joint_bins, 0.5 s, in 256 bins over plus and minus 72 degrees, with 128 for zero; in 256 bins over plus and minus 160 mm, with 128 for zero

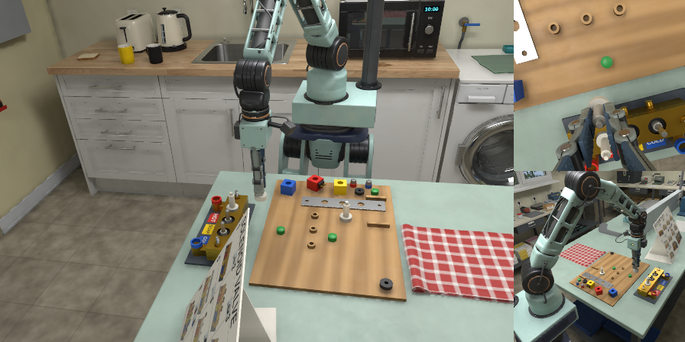R joints 23 33 15 98 -10 50 -98, 530 -104 140, 0 0 -100, 100 7 0, 15. Torso joints 418. Base. Camera 1386 148 709, -82 -25 -51, -26 96 -5

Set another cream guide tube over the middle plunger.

135 141 127 104 127 139 116 0 128 128 128 128
